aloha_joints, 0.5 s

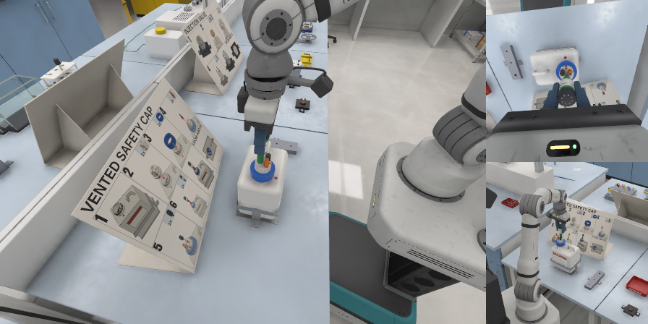R joints -33 14 104 0 62 19, 464 259 259, 0 0 -100, -24 97 0, 28. Torso joints 455. Base. Camera 344 571 582, 30 -58 -76, -89 -46 0
[-0.569, 0.249, 1.812, 0.005, 1.082, 0.329, 0.25, 0.455, 0.000, 0.000, 0.000]

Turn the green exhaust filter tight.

[-0.572, 0.246, 1.818, -0.001, 1.081, 1.431, 0.18, 0.455, 0.000, 0.000, 0.000]
